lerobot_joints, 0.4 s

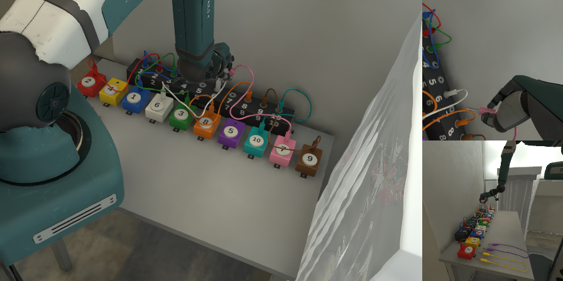R joints -23 68 103 -53 -30, 626 232 923, 54 -10 -83, 64 70 33, 2, tips 17 35 123, 16 60 125, 7 45 62. Torso joints 831. Base. Camera -12 -411 1653, 46 48 -75, 79 -60 9
{"j1.pos": -22.6, "j2.pos": 67.6, "j3.pos": 103.0, "j4.pos": -52.7, "j5.pos": -30.0, "grip.pos": 3, "thumb_x.pos": 16.8, "thumb_y.pos": 35.1, "thumb_z.pos": 123.4, "index_x.pos": 15.8, "index_y.pos": 59.9, "index_z.pos": 124.8, "middle_x.pos": 6.6, "middle_y.pos": 45.0, "middle_z.pos": 62.4, "t1.pos": 831.5, "forward.pos": 0.0, "left.pos": 0.0, "turn_left.pos": 0.0}

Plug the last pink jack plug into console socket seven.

{"j1.pos": -24.7, "j2.pos": 80.0, "j3.pos": 82.1, "j4.pos": -45.2, "j5.pos": -50.7, "grip.pos": 0, "thumb_x.pos": 16.9, "thumb_y.pos": 48.3, "thumb_z.pos": 119.3, "index_x.pos": 17.2, "index_y.pos": 46.6, "index_z.pos": 120.5, "middle_x.pos": 6.5, "middle_y.pos": 45.1, "middle_z.pos": 62.4, "t1.pos": 831.5, "forward.pos": 0.0, "left.pos": 0.0, "turn_left.pos": 0.0}
